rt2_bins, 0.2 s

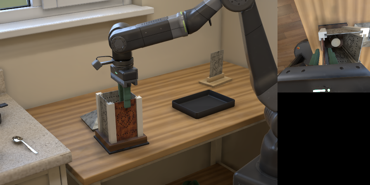R 484 295 985, 0 0 -100, 94 -34 0, 26. Base. Camera -495 1210 1533, 66 -66 -36, -72 -70 -4

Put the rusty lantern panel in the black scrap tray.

0 128 128 123 128 128 128 195 128 128 128
